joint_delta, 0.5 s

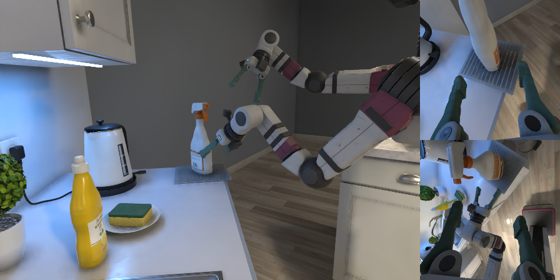R joints 84 11 52 -134 107 -113, 569 28 311, 21 49 -85, -49 -70 -52, 100. L joints 35 -1 100 7 -84 -4, 614 156 113, 73 -23 -64, -30 -95 0, 100. Torso joints 801. Camera 77 897 365, 59 -78 -23, -80 -60 -4

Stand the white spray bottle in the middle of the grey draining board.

R500500500499500500500 L452507664513378505500
